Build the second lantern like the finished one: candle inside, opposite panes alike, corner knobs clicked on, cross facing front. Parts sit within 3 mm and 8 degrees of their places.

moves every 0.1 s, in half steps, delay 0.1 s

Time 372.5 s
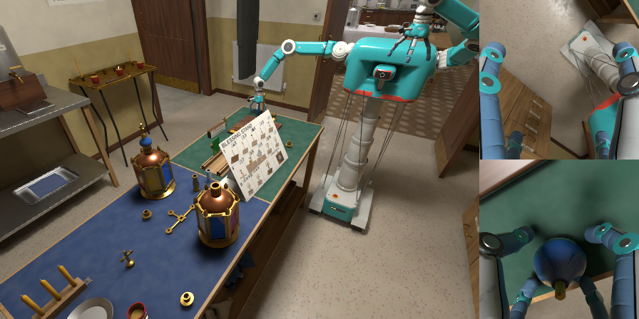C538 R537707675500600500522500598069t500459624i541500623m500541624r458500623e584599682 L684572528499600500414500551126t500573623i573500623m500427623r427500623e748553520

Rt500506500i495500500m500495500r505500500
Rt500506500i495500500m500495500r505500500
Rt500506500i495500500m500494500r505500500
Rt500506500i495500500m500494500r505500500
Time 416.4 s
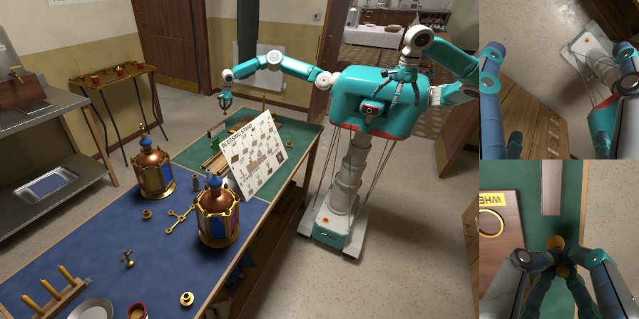C538 R479674620488599505482493598004t500491622i509500622m500509622r491500622e555602629 L648596468499600500414500552126t500573623i573500623m500427623r427500623e711577459

R511438412497526499500
R511448406499528498500
R511456401499528498500
R512460399499530498500
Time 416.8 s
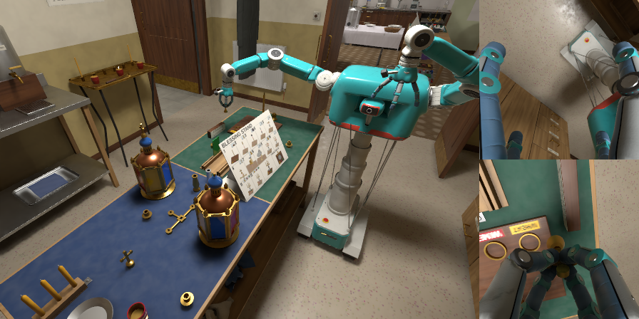C538 R481662600490599506502494600004t500491622i509500622m500509622r491500622e553602625 L648596468499600500414500552126t500573623i573500623m500427623r427500623e711577459

R516460402499530498500
R522458401497530499500
R525460403498530501500
R527460404500532500500
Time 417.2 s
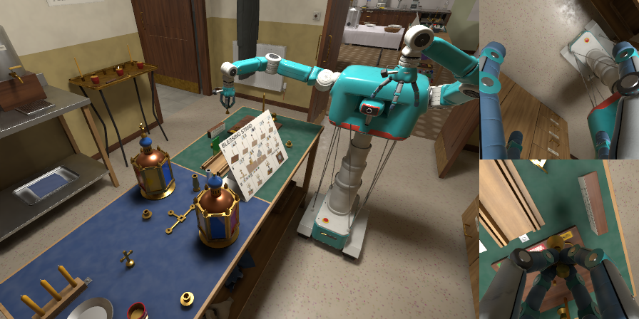C538 R486654578492599507524495597004t500491622i509500622m500509622r491500622e549606617 L648596468499600500414500552126t500573623i573500623m500427623r427500623e711577459

R530460405500532500500
R534460405499530498500
R539458406499530498500
R541458407500530500500
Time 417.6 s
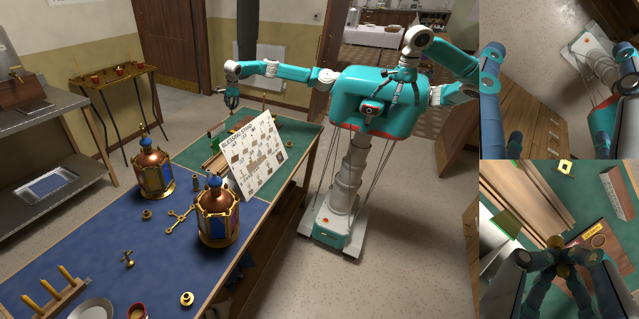C538 R493645558495599509546494589004t500491622i509500622m500509622r491500622e545608604 L648596468499600500414500552126t500573623i573500623m500427623r427500623e711577459

R545460410500530500500e492488435
R550460412502530499500e500472438
R551458414502530499500e507464440
R555458415500530500500e509460439
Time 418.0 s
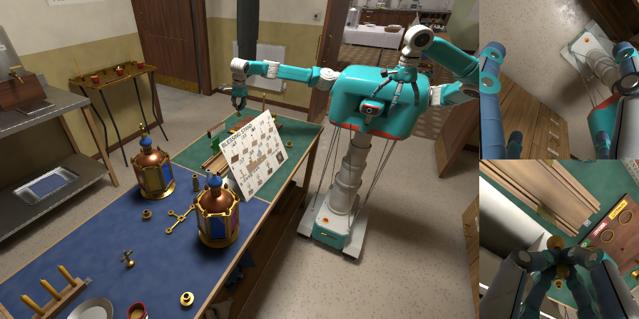C538 R504637538497599511565493576004t500491622i509500622m500509622r491500622e545603590 L648596468499600500414500552126t500573623i573500623m500427623r427500623e711577459

R558460418500530500500e511460440
R561460419500530500500e515460439
R562460421502530499500e522456436
R566464421502530499500e527454436
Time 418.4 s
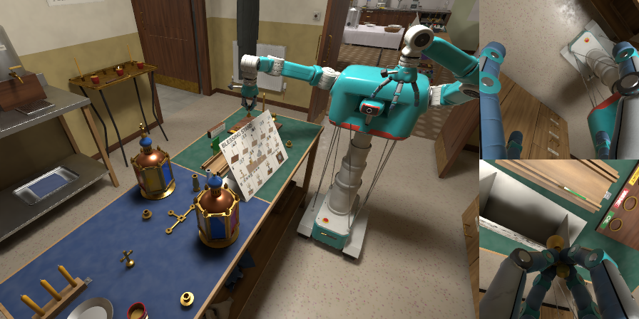C538 R517629520500599512580492560004t500491622i509500622m500508622r491500622e549594576 L648596468499600500414500552126t500573623i573500623m500427623r427500623e711577459

R569470422503530501500i480499487m499478486r521499485e531456437
R569488422501530502500e528474438
R566510425501528502500e523494442
R550542440502522499500
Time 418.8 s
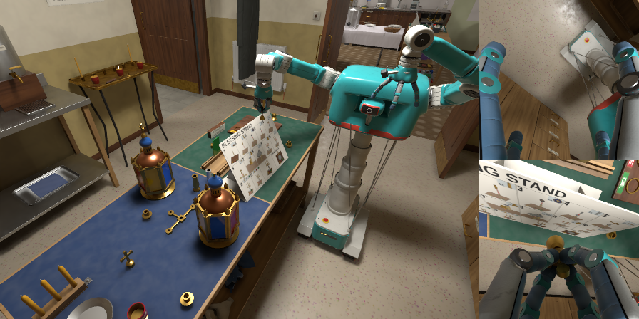C538 R532627503502599514591493540004t500491622i509500622m500508623r491500622e555588563 L648596468499600500414500552126t500573623i573500623m500427623r427500623e711577459

R534562459500516500500
R519560482500508500500
R507542495
R503520501t500516490i480499488r521499486
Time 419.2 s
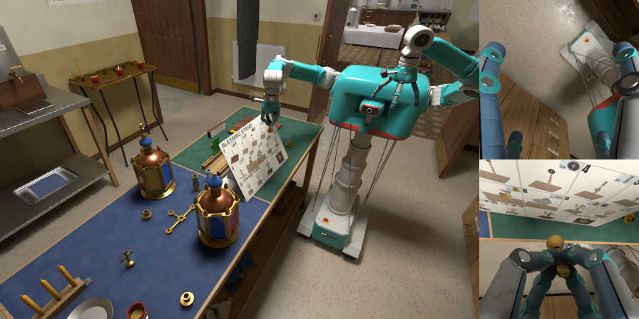C538 R537639497503599514594492533004t500491622i509500622m500508623r491500622e555593560 L648596468499600500414500552126t500573623i573500623m500427623r427500623e711577459

R503506501i480499488r521499486
Ri480499487r521499486
Ri480499487r521499486
Ri480499487r521499486
Ri480499487r521499486
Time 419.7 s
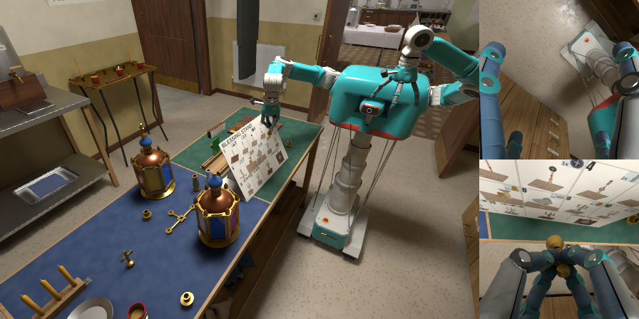C538 R537640497503599514594492534004t500491622i509500622m500509623r491500622e554594560 L648596468499600500414500552126t500573623i573500623m500427623r427500623e711577459

Ri480499487r521499486
R501494504i480499487r521499486
Ri480499487r521499486
Ri480499487r521499486
Ri480499487r521499486
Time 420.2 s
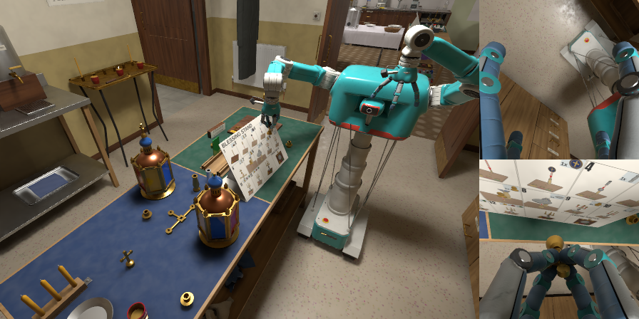C538 R537640498503599514594492534004t500491622i509500622m500509623r491500622e554594560 L648596468499600500414500552126t500573623i573500623m500427623r427500623e711577459

Ri480499487r521499486
R501494502i480498487r521499486 L503494501
R501482502i480498487r521498486e500490500 L503482503e500486500
R503464501i480498487r521498486e499478498 L501466504e501468502
R503450501i480498487r521498486e499468498 L501452504e500456504
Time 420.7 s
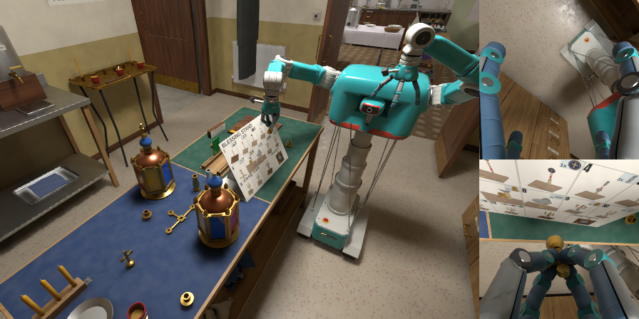C538 R537636497503599514594492534004t500491622i509500622m500509623r491500622e554591560 L648593468499600500414500552126t500573623i573500623m500427623r427500623e711573459

R501444504i480498487r521498486e501464497 L501444504e498454507
R501450502i480498487r521498486e501466497 L501450502e498458505
R500458500i480498486m499478485r521498486e499468498 L501456502e501460502
R501460502i480498486m499478485r521498486e500466500 L503458501e502460499
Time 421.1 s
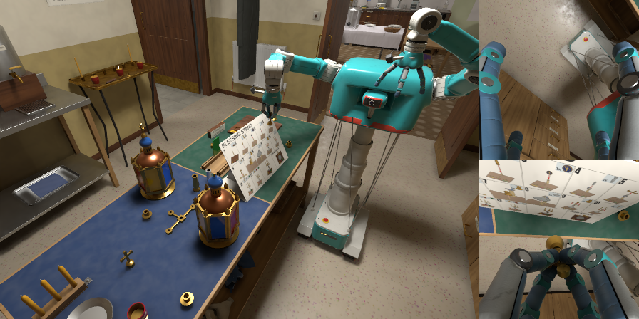C538 R537626497503599514594492534004t500491622i509500622m500509623r491500622e554584559 L648582469499600500414500552126t500573623i573500623m500427623r427500623e711564460

R501456504i480498486m499478485r521498486e500464500 L501458502e502460499
R501456504i480498487m499478486r521498486e500464500 L501458502e500460500
R501458502i480498487m499478486r521498486e499466498 L501458502e500460500
R500464500i480498487m499478485r521498486e497470499 L503464501e503464497
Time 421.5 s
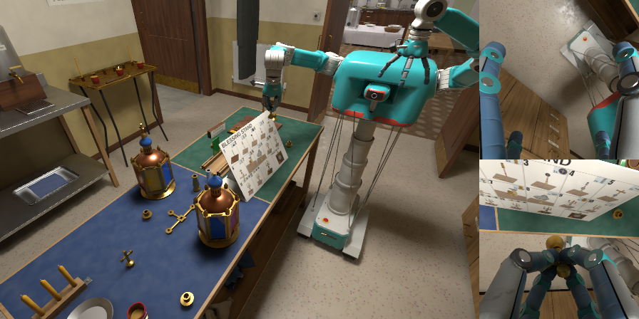C538 R537618498503599514594492534004t500491622i509500622m500509623r491500622e554578560 L648574468499600500415500552126t500573623i573500623m500427623r427500623e711557460

R503478501i480498486m499478485r521498486e497482499 L503480501e502476495
R503492501i480498486m499478485r521498486
Ri480498486m499478485r521498486
R501496502i480498486m499478485r521498486
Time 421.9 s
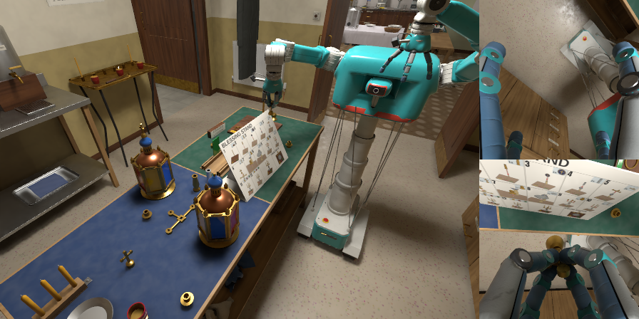C538 R537615498503599514594492534004t500491622i509500622m500509623r491500622e554573559 L648571468499600500414500552126t500573623i573500623m500427623r427500623e712552460

Ri480498486m499478485r521498486
Rt500516489i480498486m499478485r521498486
Ri480498486m499478485r521498486 B502500500
Ri480498486m499478485r521498486 B509500500
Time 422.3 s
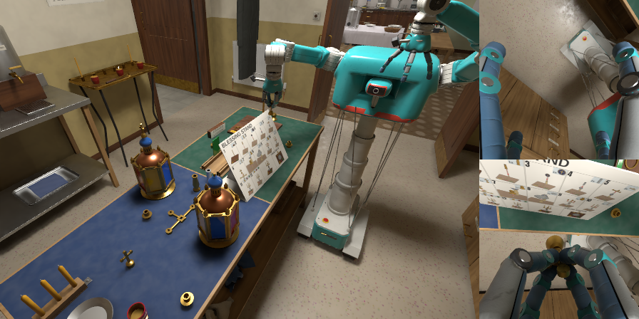C538 R537615497503599514594492534004t500491622i509500622m500509623r491500622e554573559 L648571468499600500414500552126t500573623i573500623m500427623r427500623e711552460

Ri480498487m499478485r521498486 B518500500
Ri480498487m499478485r521498486 B526500500
Ri480498487m499478485r521498486 B535500500
Ri480498487m499478485r521498486 B543500499
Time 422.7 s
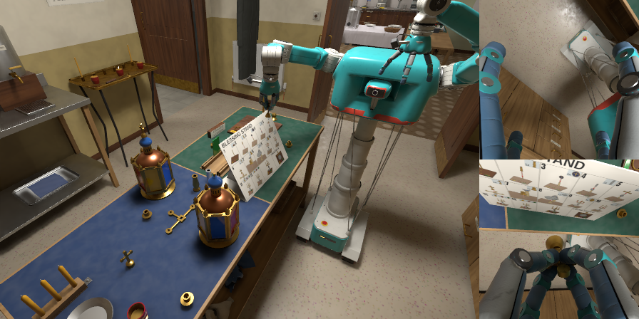C538 R532615490503599514594492534004t500491622i509500622m500509623r491500622e550573553 L643571461499600499414500552126t500573623i573500623m500427623r427500623e708552454

Ri480498487m499478485r521498486 B550500499
Ri480498487m499478485r521498486 B557500499
Ri480498487m499478485r521498486 B563500499
Ri480498487m499478485r521498486 B567500498
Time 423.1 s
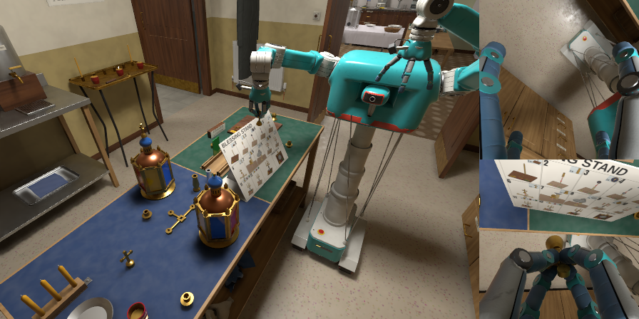C538 R519615467503599514594492534004t500491622i509500622m500509623r491500622e535573529 L629571438499600499415500552126t500573623i573500623m500427623r427500623e693552429

Ri480498487m499478485r521498486 B568500498
Ri480498487m499478485r521498486 B569500498
Ri480498487m499478485r521498486 B569500499
Ri480498487m499478485r521498486 B567499499
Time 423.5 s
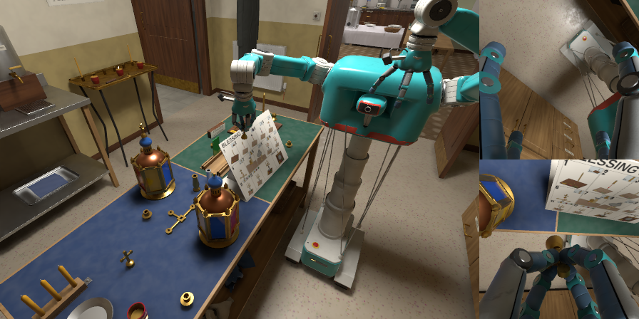C538 R503615442503599514594492533004t500491622i509500622m500509623r491500622e520573504 L613571412499600500415500552126t500573623i573500623m500427623r427500623e677552404

Ri480498487m499478485r521498486 B565499499
Ri480498487m499478485r521498486 B559499501
Ri480498487m499478485r521498487 B553499502
Ri480498487m499478485r521498487 L505494509 B548500502
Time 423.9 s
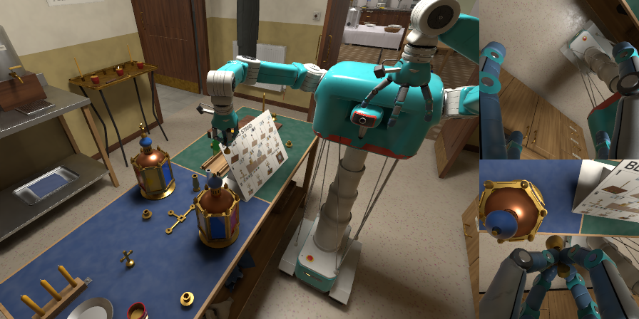C538 R489615421503599514594492533004t500491622i509500622m500509623r491500622e506573483 L599571390499600500415500553126t500573623i573500623m500427623r427500623e663552381

Ri480498487m499478485r521498486 B540500502
Ri480498487m499478485r521498486 B531500502
Ri480498487m499478485r521498486 B522500502
Ri480498487m499478485r521498486 B512500502
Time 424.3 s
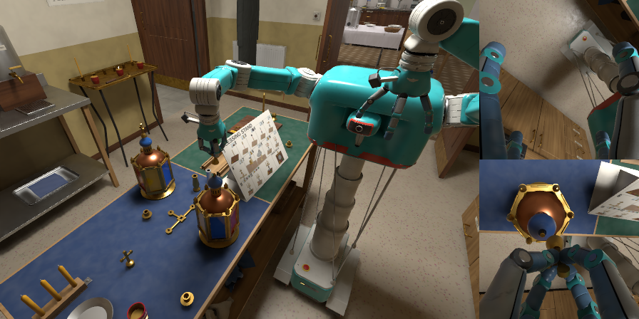C538 R481615408504599514594492533004t500491622i509500622m500509623r490500622e499573471 L591571378499600500415500553126t500573623i573500623m500427623r427500623e656551370

Ri480498487m499478485r521498486
Ri480498487m499478485r521498486
Ri480498487m498478485r521498486
Ri480498487m498478485r521498486
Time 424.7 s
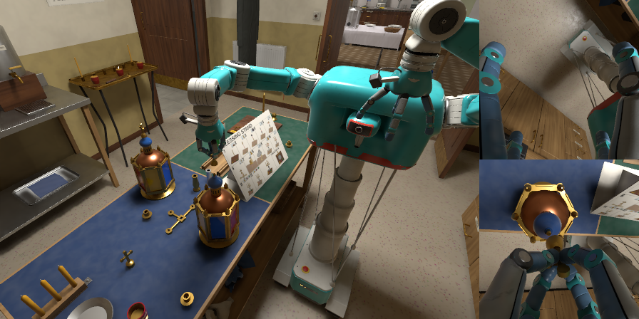C538 R481614408503599514594492533004t500491622i509500622m500509623r490500622e498573469 L592571378499600499415500552126t500573623i573500623m500427623r427500623e655551369

Ri480498487m498478485r521498486
Ri480498487m498478485r521498486
Ri480498487m498478485r521498486
Ri480498487m498478485r521498486
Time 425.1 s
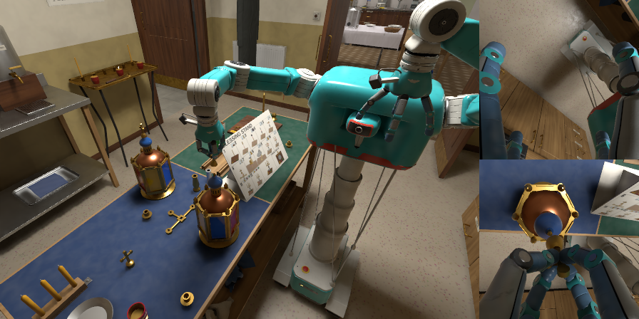C538 R481615408503599514594492533004t500491622i509500622m500509623r490500622e498573469 L592571378499600500415500552126t500573623i573500623m500427623r427500623e655552369

Ri480498487m498478485r521498486
Ri480498487m498478485r521498486
R500504500i480498487m498478485r521498486
R499516496503502497500i480498487m498478485r521498486
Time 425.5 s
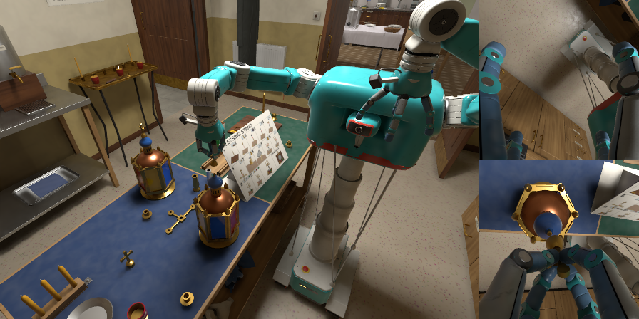C538 R481615407503599514594492533004t500491622i509500622m500509623r490500622e499574469 L592571378499600500415500552126t500573623i573500623m500427623r427500623e655552369

R497526493505502496500i480498487m498478485r521498486
R497530493503500497500i480498487m498478485r521498486
R499522498i480498487m498478485r521498486
R501508502t499516490i480498487m498478485r521498486
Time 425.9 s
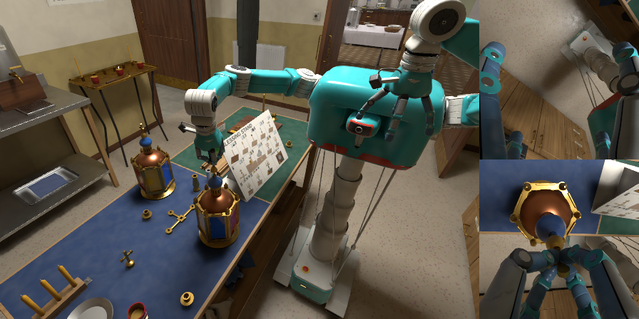C538 R480621406506598517594489532004t500491622i509500622m500509623r490500622e499576466 L592571378499600500415500552126t500573623i573500623m500427623r427500623e655552369

Ri480497487m498478485r521498486
Ri480497487m498478485r521497486
Ri480497487m498478485r521497486
R501498502i480497487m498478485r521497486
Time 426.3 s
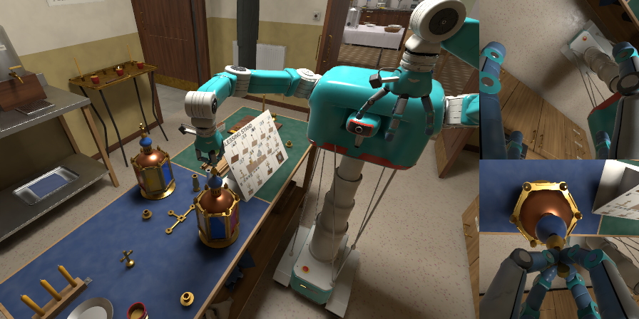C538 R480622406506598516594489532004t500491622i509500622m500509623r491500622e499577466 L592571378499600500415500552126t500573623i573500623m500427623r427500623e655552369

R501502504i480497487m498478485r521497486
R501506504t499516490i480497487m498478485r521497486
R501506504t499516490i480497487m498478485r521497486
R503506501t499516490i480497487m498478485r521497486
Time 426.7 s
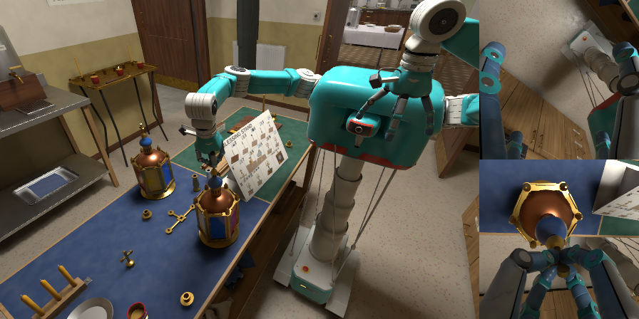C538 R480623406506598516594489532004t500491622i509500622m500509623r491500622e499578467 L592571378499600500415500552126t500573623i573500623m500427623r427500623e655552369

R503508501t499516490i480497487m498478485r521497486
R503510501i480497486m498478485r521497485
R501512502i480497486m498478485r521497485
R501510502i480497486m498478485r521497485
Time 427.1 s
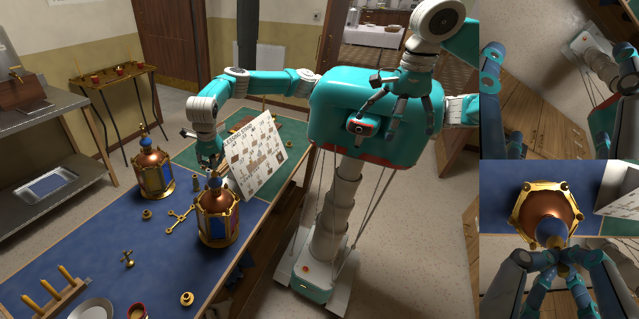C538 R481626406506598516594489532004t500491622i509500622m500509623r491500622e498579467 L592571378499600500415500552126t500573623i573500623m500427623r427500623e655552369

Ri480497487m498478485r521497486
Ri480497487m498478485r521497486
Ri480497487m498478485r521497486
Ri480497487m498478485r521497486
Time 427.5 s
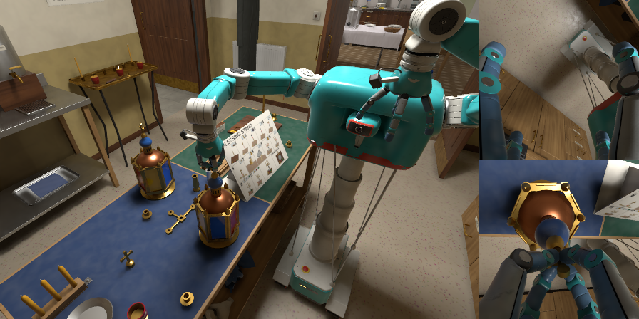C538 R481627406506598516594489532004t500491622i509500622m500508623r491500622e498579467 L592571378499600500415500552126t500573623i573500623m500427623r427500623e655552369

Rt500509495i489498493m499487493r512498493
R501498502t500501500i499500500m500499500r501500500
Rt500499500i501500500m500501500r499500500
R501498502t500498500i502500500m500502500r498500500
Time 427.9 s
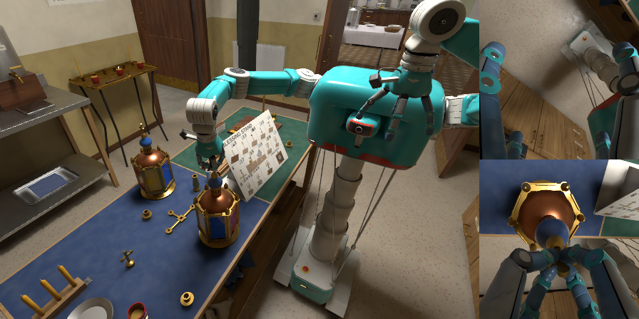C538 R480626406506599516594489532006t500490623i510500623m500510623r489500623e498579467 L592571378499600500415500552126t500573623i573500623m500427623r427500623e655552369

Rt500497499i503500499m500503499r497500499
Rt500493500i507500500m500509500r493500500
R501490504t500483499i518500500m500519499r482500500
R501476504t500476500i525500500m500526499r475500500
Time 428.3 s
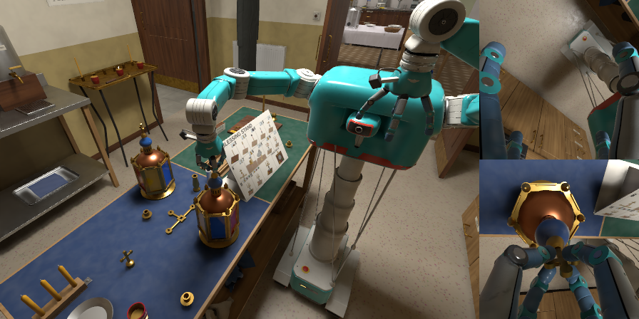C538 R480627406506598516594489532017t500484623i515500622m500515623r485500622e498579467 L592571378499600500415500552126t500573623i573500623m500427623r427500623e655552369

R504458500t500474500i528500500m500527500r473500500
R512438498t500475500i526500500m500526500r474500500
R530430495496500501500e510454498
R560440490493500503500t500491500i510500500m500510500r490500500
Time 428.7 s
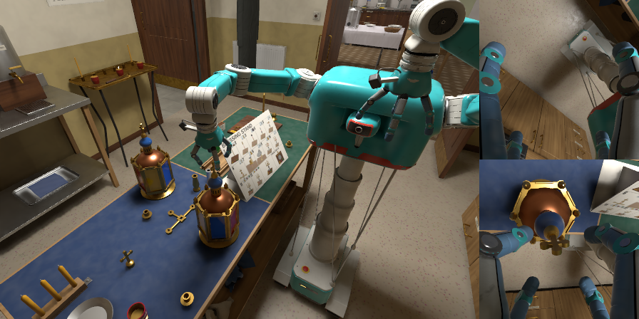C538 R482617406506599516594489532078t500454623i545500623m500545623r455500623e500576466 L591571378499600500415500552126t500573623i573500623m500427623r427500623e655552369

R586458484489500504500
R600474481487500505500
R604484479487502505500
R602486480486500503500
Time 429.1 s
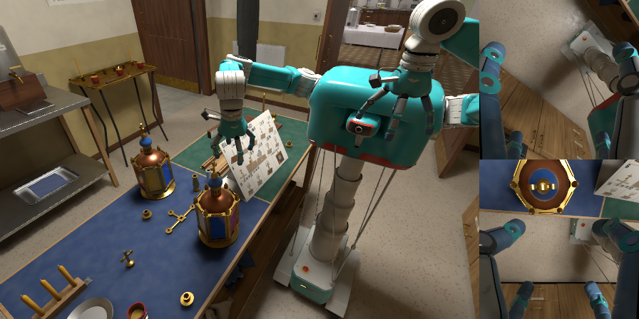C538 R501609402502600508594495533090t500448623i551500623m500551623r449500623e500568470 L592571378499600500415500552126t500573623i573500623m500427623r427500623e655552369

R586488484488500502500
R562490489493500503500
R538494494496500501500
R516496498
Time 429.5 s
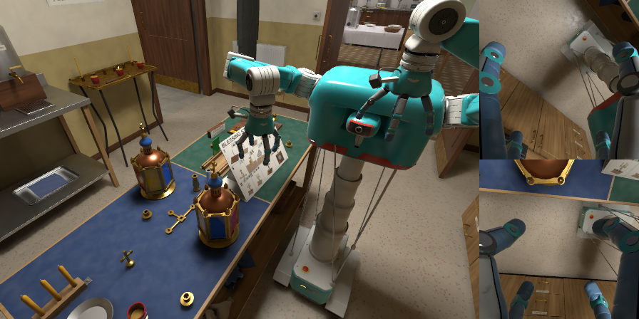C538 R518607399500600500595500533090t500448623i551500623m500551623r449500623e502566468 L592571378499600500415500552126t500573623i573500623m500427623r427500623e655552369

R504498500
hold
hold
hold
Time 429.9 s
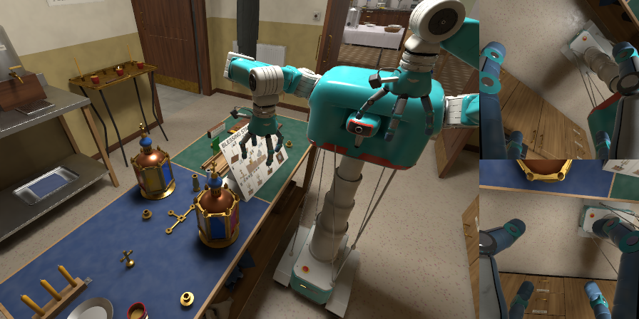C538 R518607398500600500595500533090t500448623i551500623m500551623r449500623e502566468 L592571378499600500415500552126t500573623i573500623m500427623r427500623e655552369

hold
hold
hold
hold
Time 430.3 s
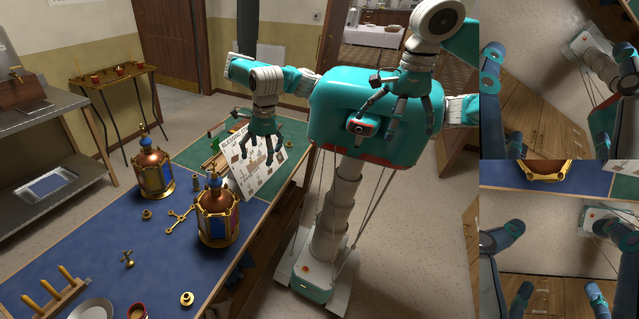C538 R518608398500600500595500533090t500448623i551500623m500551623r449500623e502566468 L592571378499600500415500552126t500573623i573500623m500427623r427500623e655552369

hold
hold
hold
hold
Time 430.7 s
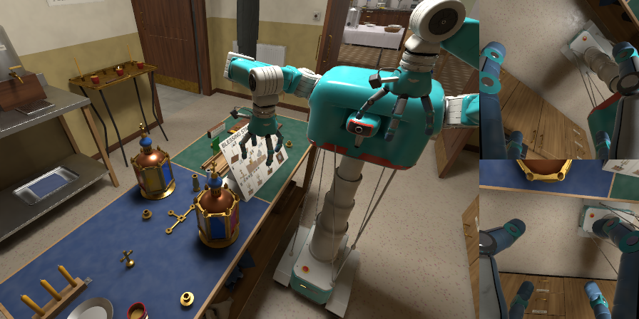C538 R518608398500600500595500533090t500448623i551500623m500551623r449500623e502566468 L592571378499600500415500552126t500573623i573500623m500427623r427500623e655552369

hold
hold
hold
hold
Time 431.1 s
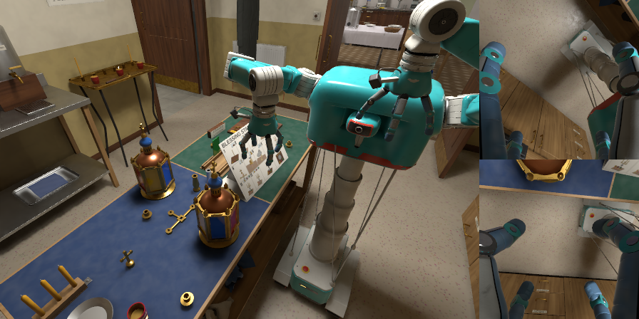C538 R518608398500600500595500533090t500448623i551500623m500551623r449500623e502566468 L592571378499600500415500552126t500573623i573500623m500427623r427500623e655552369

done
